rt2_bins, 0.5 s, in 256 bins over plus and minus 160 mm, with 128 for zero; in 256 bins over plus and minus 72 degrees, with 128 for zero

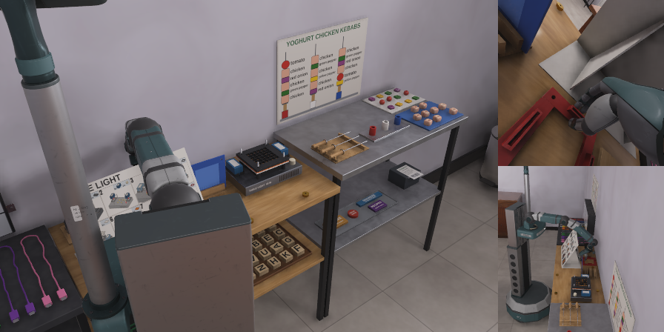R 607 59 22, 5 16 -99, -94 -32 -10, 22, tips 15 28 124, 21 65 126, 4 66 125. Base. Camera -753 39 1033, 81 -21 -54, -27 -96 -3

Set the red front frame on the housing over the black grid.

0 128 128 128 128 128 128 227 128 127 128 128 129 128 128 123 128 128 128 128
